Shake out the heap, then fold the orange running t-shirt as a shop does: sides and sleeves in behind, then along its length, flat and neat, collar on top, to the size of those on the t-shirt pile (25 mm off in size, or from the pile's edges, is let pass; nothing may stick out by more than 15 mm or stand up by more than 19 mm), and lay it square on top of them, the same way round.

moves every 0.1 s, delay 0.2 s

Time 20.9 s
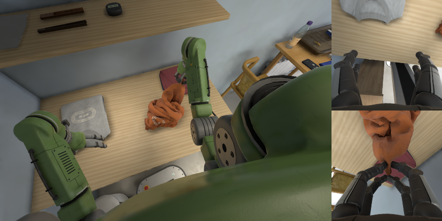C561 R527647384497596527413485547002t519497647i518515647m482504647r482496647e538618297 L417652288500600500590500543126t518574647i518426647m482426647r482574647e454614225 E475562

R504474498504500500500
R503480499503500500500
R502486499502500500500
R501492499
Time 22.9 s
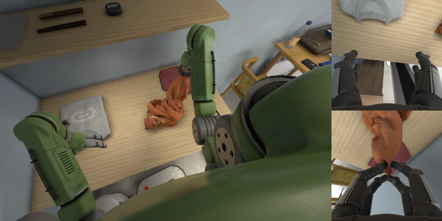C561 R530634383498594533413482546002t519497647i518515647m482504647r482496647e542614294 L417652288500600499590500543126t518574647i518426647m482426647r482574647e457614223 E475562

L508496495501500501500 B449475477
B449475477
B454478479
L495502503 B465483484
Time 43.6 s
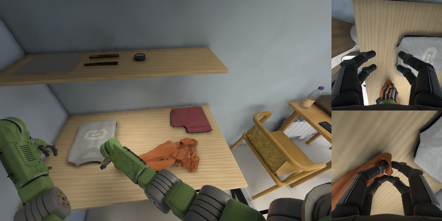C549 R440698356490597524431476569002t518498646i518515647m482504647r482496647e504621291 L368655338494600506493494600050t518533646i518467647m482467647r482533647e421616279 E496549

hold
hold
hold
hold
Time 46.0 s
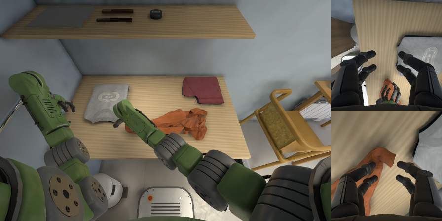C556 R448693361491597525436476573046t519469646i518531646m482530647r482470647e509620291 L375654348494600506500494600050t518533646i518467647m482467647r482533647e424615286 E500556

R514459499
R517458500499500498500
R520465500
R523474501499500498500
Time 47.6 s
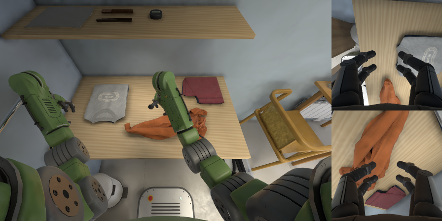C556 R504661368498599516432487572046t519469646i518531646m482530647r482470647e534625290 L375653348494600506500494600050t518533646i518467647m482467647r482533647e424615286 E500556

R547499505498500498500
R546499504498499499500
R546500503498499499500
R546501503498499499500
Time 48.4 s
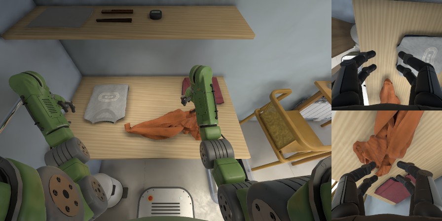C556 R542662371500599510430493571046t519469646i518531646m482530647r482470647e548624291 L375654348494600506500494600050t518533646i518467647m482467647r482533647e423616286 E500556

R527502500499499499500
R519501500
R510501500
hold
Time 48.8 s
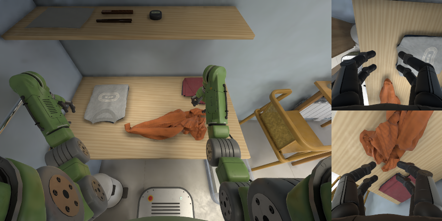C556 R554664372500600509429494570046t519469646i518531646m482530647r482470647e552623292 L375654348494600506500494600050t518533646i518467647m482467647r482533647e423616286 E500556

hold
hold
hold
R501503500
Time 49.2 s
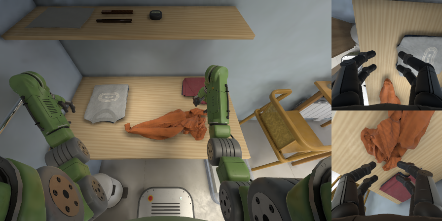C556 R555664372500600509429494570046t519469646i518531646m482530647r482470647e553623292 L375654348494600506500494600050t518533646i518467647m482467647r482533647e423616286 E500556

R501508502501500498500
R502514505502500497500
R502518506502500496500
R502523507503500496500
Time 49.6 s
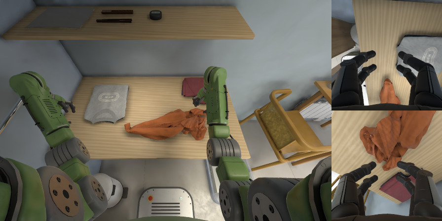C556 R555667374503599510428495570046t519469646i518531646m482530647r482470647e552625293 L375654348494600506500494600050t518533646i518467647m482467647r482533647e423616286 E500556

R502526507503500495500
R501527506503500494500
R501527505504501494500
R501528503504501495500
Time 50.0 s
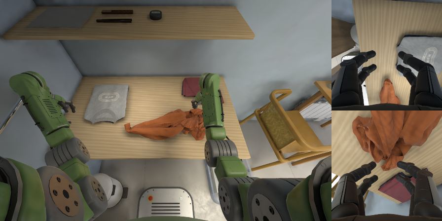C556 R556678377510599513428498570046t519469646i518531646m482530647r482470647e551628292 L375654348494600506500494600050t518533646i518467647m482467647r482533647e423616286 E500556

R501528501503500495500
R501528500
R501527499502500499500
R501525499
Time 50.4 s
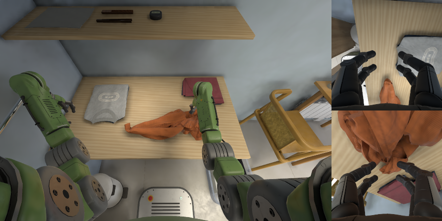C556 R556690378517597516429501570046t519469646i518531646m482530647r482470647e550631291 L375654348494600506500494600050t518533646i518467647m482467647r482533647e423616286 E500556

R501522499
R501516499
R501511499
R501505499
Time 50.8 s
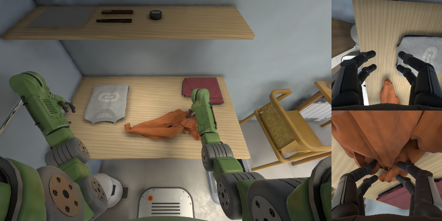C556 R556700378517597517429500570046t519469646i518531646m482530647r482470647e549633290 L375654348494600506500494600050t518533646i518467647m482467647r482533647e423616286 E500556

R501501499500500500500
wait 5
Rt500503501i500497501m500496500r500504500
Rt500504501i500496501m500495500r500505500
Rt500505500i500496500m500495500r500505500
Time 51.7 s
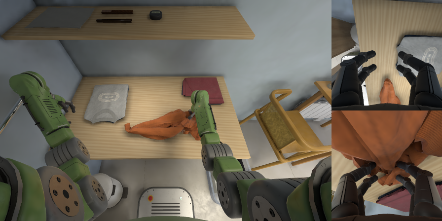C556 R556701378517597517429500570045t519470646i518531646m482530647r482470647e550633291 L375654348494600506500494600050t518533646i518467647m482467647r482533647e423616286 E500556

Rt500506500i500494500m500495500r500505500
Rt500506500i500494500m500495500r500505500
Rt500505500m500495500r500505500
Rt500506500i500495500m500495500r500505500
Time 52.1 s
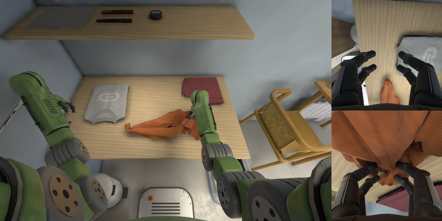C556 R556701378517597517429500570032t519477647i518525647m482524647r482476647e550633291 L375654348494600506500494600050t518533646i518467647m482467647r482533647e423616286 E500556

Rt500506500i500494500m500495500r500505500
Rt500506500i500494500m500495500r500505500
Rt500506500i500494500m500495500r500505500
Rt500506500i500494500m500495500r500505500
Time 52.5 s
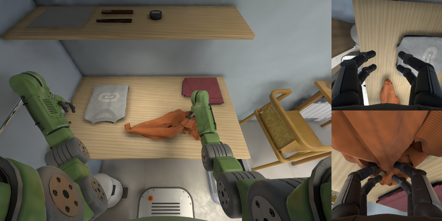C556 R556701378517597517429500570019t519484647i518518647m482518647r482482647e550633291 L375654348494600506500494600050t518533646i518467647m482467647r482533647e423616286 E500556

Rt500506500i500494500m500495500r500505500
Rt500506500i500494500m500495500r500505500
Rt500506500i500494500m500495500r500505500
Rt500506500i500494500m500495500r500505500
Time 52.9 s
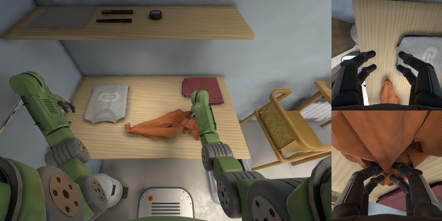C556 R556701378517597517429500570006t519490647i518512647m482512647r482488647e550633291 L375654348494600506500494600050t518533646i518467647m482467647r482533647e423616286 E500556

Rt500507499i500493499m500494500r500505500
Rt500508499i500492499m500494500r500506500
Rt500503498i500495498m500494500r500506500
Rm500493499r500506499
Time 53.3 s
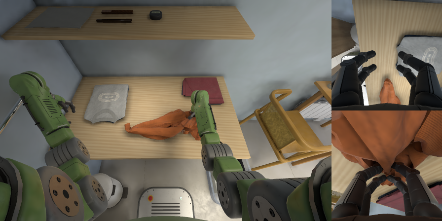C556 R556701378517597517429500570002t519493649i518511649m482507648r482493648e550633291 L375654348494600506500494600050t518533646i518467647m482467647r482533647e423616286 E500556

Rt500508496i500489495m500494497r500506497
Rt500523489i500470484m500474484r500525484
Rt500534478i500455468m500460468r500541468
Rt500539472i500449457m500454459r500546459
Rr500545460
Rr500545461
Rm500455461
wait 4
R500494497
R499488496
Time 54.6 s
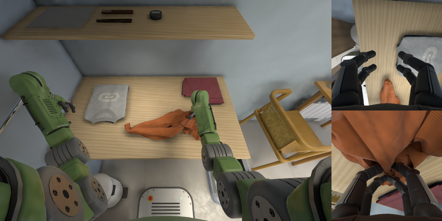C556 R556701378517597517429500570000t519495648i518511648m482504646r482495646e550633291 L375654348494600506500494600050t518533646i518467647m482467647r482533647e423616286 E500556

R498481493
R497477489
R498473487
R499475484
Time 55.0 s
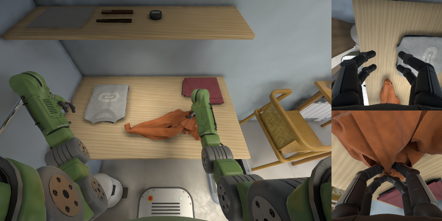C556 R555694376517597517429500570000t519495648i518511648m482504646r482495646e549633287 L375654348494600506500494600050t518533646i518467647m482467647r482533647e423616286 E500556

R500482482
R502490481499500502500
R503496479498500505500
R504499477498500507500
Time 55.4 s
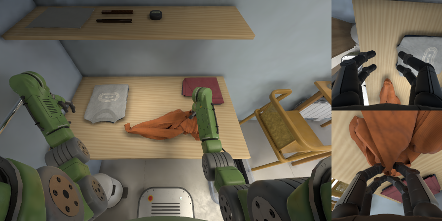C556 R555686369516597517429499570000t519495648i518511648m482504646r482495646e550635281 L375654348494600506500494600050t518533646i518467647m482467647r482533647e423616286 E500556

R506500474498499507500
R506499472498499507500
R507500470498500507500
R507500469498500508500
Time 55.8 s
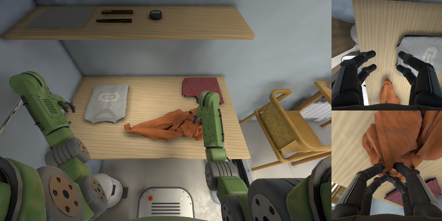C556 R556686358506599515428494569000t519495648i518511648m482504646r482495646e552637273 L375654348494600506500494600050t518533646i518467647m482467647r482533647e423616286 E500556

R508500470498500507500
R508500473499499506500
R506500478499499504500
R505500484499500503500
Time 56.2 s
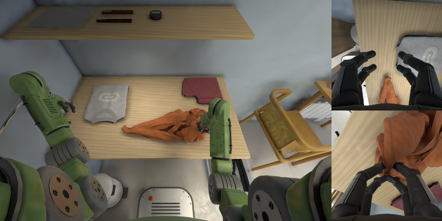C556 R559686346496599513429488569000t519495648i518511648m482504646r482495646e553639263 L375654348494600506500494600050t518533646i518467647m482467647r482533647e423616286 E500556

R503499492
hold
hold
hold
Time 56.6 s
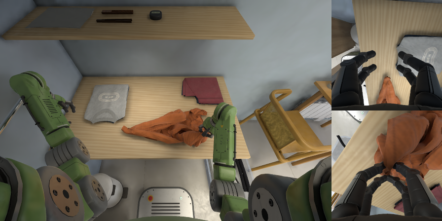C556 R560686342493599512429486569000t519495648i518511648m482504646r482495646e553639260 L375654349494600506500494600050t518533646i518467647m482467647r482533647e423616287 E500556

hold
hold
R501501498
hold
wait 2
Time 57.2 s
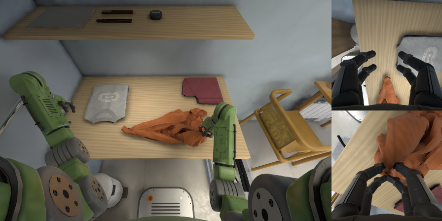C556 R560686342493599512429487569000t519495648i518511648m482504646r482495646e553639259 L375654348494600506500494600050t518533646i518467647m482467647r482533647e423616286 E500556

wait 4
Re501501502 L501498499e499500502
Re501503503 Le499502502
Re501505503 Le499503502
Re501505503 Le499503502
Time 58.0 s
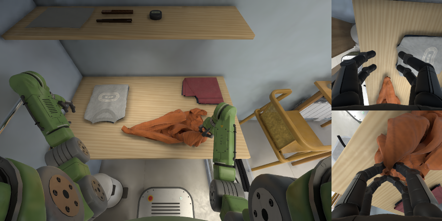C556 R560686342493599512429487569000t519495648i518511648m482504646r482495646e553639260 L375653349494600506500494600050t518533646i518467647m482467647r482533647e423615287 E500556

Re501504503 Le499502502
Re501503503 Le499501502
R500499499e501502503 Le499501502
R501499499e501502503 Le499501501
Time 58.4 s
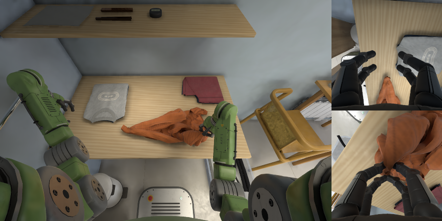C556 R560684342493599512429487569000t519495648i518511648m482504646r482495646e553639260 L375651349494600506500494600050t518533646i518467647m482467647r482533647e423614287 E500556

R501499499e501502502 Le499501501
Re500506503
hold
hold
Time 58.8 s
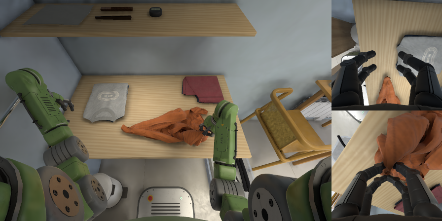C556 R560682342493599512429487569000t519495648i518511648m482504646r482495646e553639261 L375650349494600506500494600050t518533646i518467647m482467647r482533647e423614287 E500556

hold
hold
hold
hold
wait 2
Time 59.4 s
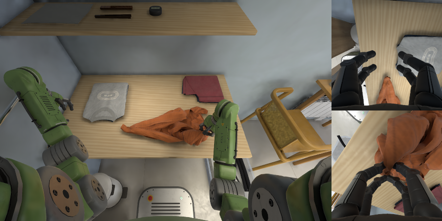C556 R560681342493599512429487569000t519495648i518511648m482504646r482495646e553639261 L375649349494600506500494600050t518533646i518467647m482467647r482533647e423613287 E500556

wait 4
L501498499
hold
L500499499
hold
hold
hold
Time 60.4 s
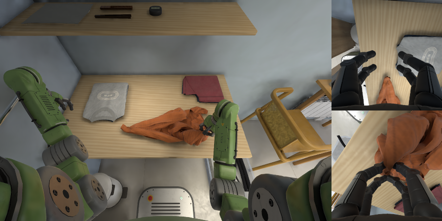C556 R560682342493599512429487569000t519495648i518511648m482504646r482495646e553639261 L375649349494600506500494600050t518533646i518467647m482467647r482533647e423613287 E500556

hold
L501500499
R501499499 L501502499
Re500504502 L501504499e500505501
Re500507503 L501506499e500508501
Re501509504 L501509499e500511501
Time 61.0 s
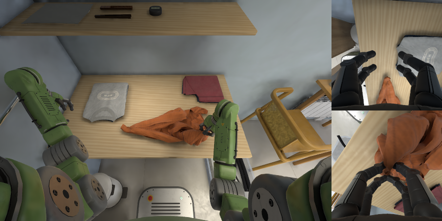C556 R560681342493599512429487569000t519495648i518511648m482504646r482495646e553639261 L375650349494600506500494600050t518533646i518467647m482467647r482533647e423614287 E500556

Re501509504 L500511499e499513501
Re501510505 L501514499e499515501
R500498499e501509505 L501515499e500516501
Re501508505 L501517499e500516500
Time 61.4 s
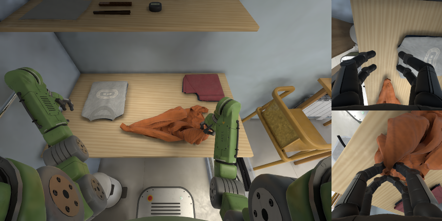C556 R560676342493599512429487569000t519495648i518511648m482504646r482495646e554638262 L375650349494600506500494600050t518533646i518467647m482467647r482533647e423614287 E500556

R501499499e501507504 L500514499e500513500
Re501506504 L501511498e500510500
Re501504503 L501506499e500508501
Re501503503 L501505499e500507501
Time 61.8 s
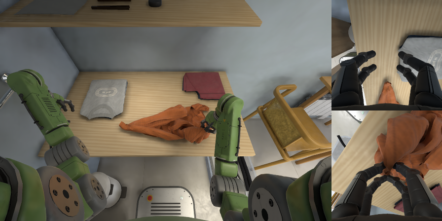C556 R560671342493599512429487569000t519495648i518511648m482504646r482495646e554637263 L375652349494600506500494600050t518533646i518467647m482467647r482533647e423616287 E500556

Re501503503 L501504499e500505501
Re501503502 L501504498e500504501
Re501502502 L501503499e500503501
Re501501502 L501502499e499502501
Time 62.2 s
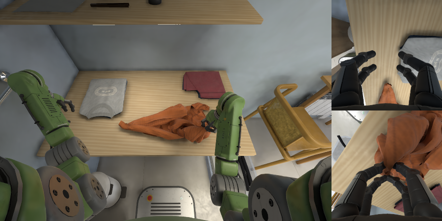C556 R560669342493599512429487569000t519495648i518511648m482504646r482495646e554636264 L375652349494600506500494600050t518533646i518467647m482467647r482533647e423616287 E500556

Le499503501
L501501499
hold
hold
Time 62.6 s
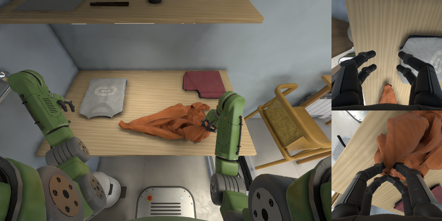C556 R560669342493599512429487569000t519495648i518511648m482504646r482495646e554636264 L375653349494600506500494600050t518533646i518467647m482467647r482533647e423617287 E500556

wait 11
R501499499 L506497502500502500500t500504500i500496500m500496500r500504500
R501498499 L512496505501505501500t500506500i500493500m500493500r500507500
R502498499501500500500 L519494509501509501500i500494500m500494500r500506500
R503497499 L526492512501512502500
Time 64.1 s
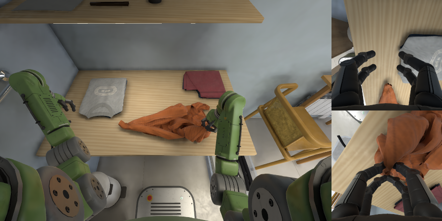C556 R560668342493599512429487569000t519495648i518511648m482504646r482495646e554636264 L377652350494600507503493600056t518536646i518464647m482464647r482536647e424617287 E500556

R503496498501500500500 L532489515502515502500
R503496498501500500500 L536489516502516502500
R503496499501500500500 L537489517502517502500
R503495499501500500500 L537490517502517502500
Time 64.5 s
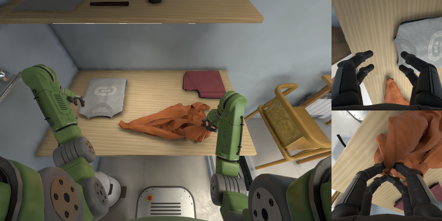C556 R561667342494599514429486569000t519495648i518511648m482504646r482495646e554636263 L389648356493599510523492597062t518539646i518461647m482461647r482539647e429616288 E500556

R503495499501500500500 L536490517502517501500
R503495499502500500500 L537491516502518501500
R503495499 L537491515502518502500
R503495498 L537491514503517502500
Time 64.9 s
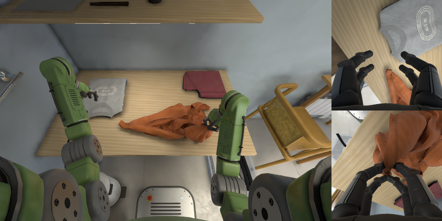C556 R562665342494599515429485569000t519495648i518511648m482504646r482495646e554636263 L405645364494599515548490587062t518539646i518461647m482461647r482539647e435615290 E500556

R503495498501500500500 L537492514503517502500
R503494499 L537493513502517502500
R503494499501500500500 L537493512502517501500
R503495499501501500500 L538494512502517501500
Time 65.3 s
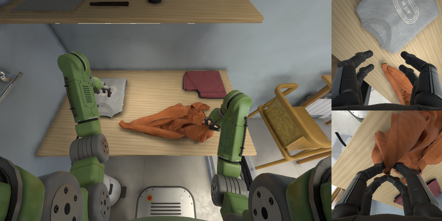C556 R563663342494598517429484569000t519495648i518511648m482504646r482495646e554635263 L420641371494598519568490572062t518539646i518461647m482461647r482539647e441614292 E500556

R502494499 L538495511502517502500
R502494499502500500500 L538496509502517502500
R503494499 L538497508502517502500
R503494499501500499500 L538497507502517501500
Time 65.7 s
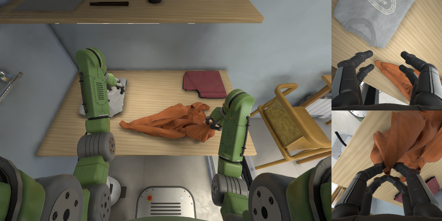C556 R564661342494598519429483569000t519495648i518511648m482504646r482495646e554635263 L436640376497597523585491553062t518539646i518461647m482461647r482539647e447614293 E500556

R503494499501500499500 L538498506503517501500
R502494499502500500500 L538499506504517501500
R502493499 L538500505504517502500
R503493499502500500500 L538499504504517502500
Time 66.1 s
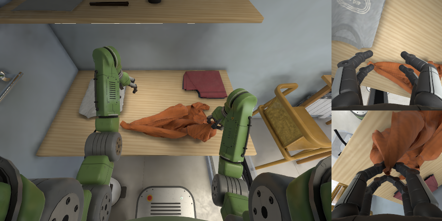C556 R565659342495598521429482568000t519495648i518511648m482504646r482495646e554634263 L453639379500596527595491529062t518539646i518461647m482461647r482539647e452614294 E500556

R503494500 L538500504504517501500
R502494500502500499500 L537501504504517501500
R502493499 L537501505505517501500
R502493499502500500500 L537501504505517502500
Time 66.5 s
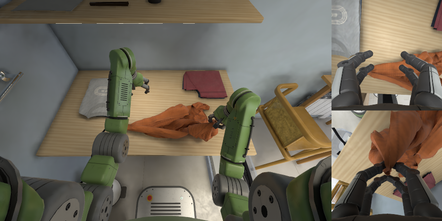C556 R566656342495597523429480568000t519495648i518511648m482504646r482495646e554634263 L469639382505595531600493504062t518539646i518461647m482461647r482539647e458615294 E500556

R502493500502500500500 L537501504505517502500
R503493500 L537501504504517501500
R503492499502500500500e500495500 L537502504504516501500
R502492499e500495499 L538501504504516501500
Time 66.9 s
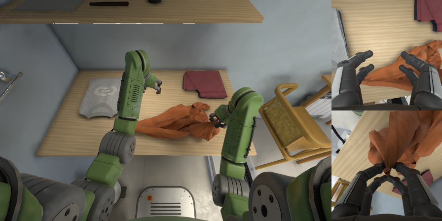C556 R567654343496597525429479567000t519495648i518511648m482504646r482495646e554633263 L485640384511593535598497479062t518539646i518461647m482461647r482539647e463616295 E500556

R502492499502500499500e500496500 L539501504505517501500
R502493500502500499500e500498501 L539501504505517502500
R502492500e501498502 L540501504504517502500
R502491500502501500500e501498502 L541500504504517501500
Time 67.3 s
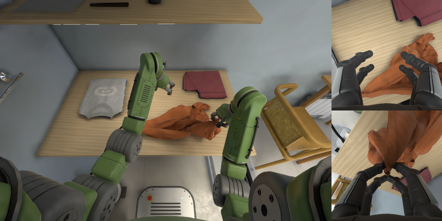C556 R568651343496596528429478567000t519495648i518511648m482504646r482495646e554632262 L502642387517591537590501456062t518539646i518461647m482461647r482539647e469615296 E500556

R503491500e501498502 L542500504505517501500
R503492499502500499500e501499502 L543500504505516501500
R502492499502500499500e500499501 L545499503504513500500
R502491500502500499500e500498501 L546499503503510500500
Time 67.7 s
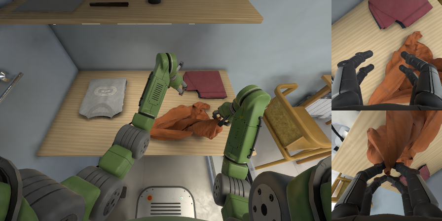C556 R570648343497595530429477567000t519495648i518511648m482504646r482495646e555631262 L520642389524590538576507436062t518539646i518461647m482461647r482539647e475612299 E500556

R502491500502500499500e500497501 L548498502503508500500
R502491500503500499500e500497500 L551498500503506500500
R502490500e500496500 L553498499503505499500
R502490500503500500500e500495500 L553498499503505499500
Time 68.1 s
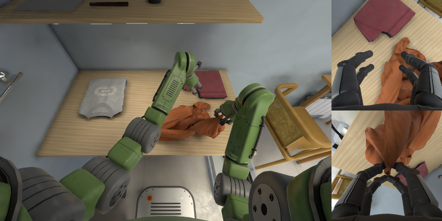C556 R571644344499594533429476566000t519495648i518511648m482504646r482495646e555630262 L541642390528588538567510427062t518539646i518461647m482461647r482539647e485607303 E500556

R502490500e500497501 L549498498503505499500
R502492500502500499500e500497501 L543498498502504499500
R501493500502500499500 L532498498502503499500
R499495500 L522497499502502499500
